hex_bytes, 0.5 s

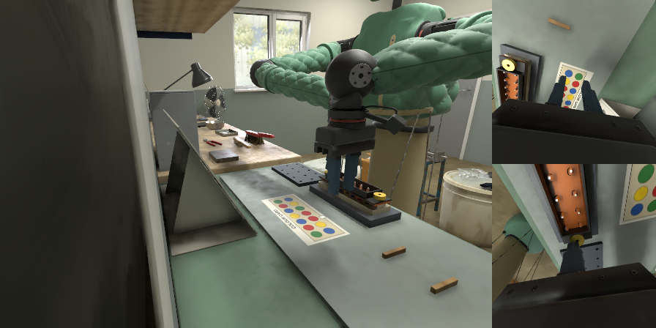R 250 245 738, -7 98 19, -94 0 -35, 0. L 186 200 474, 0 100 0, -89 0 -45, 31. Base. Camera 1193, -1 30 95, 100 3 0

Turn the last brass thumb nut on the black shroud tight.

7788D082A800800800FF481A80D818800800800B8A7FC804807
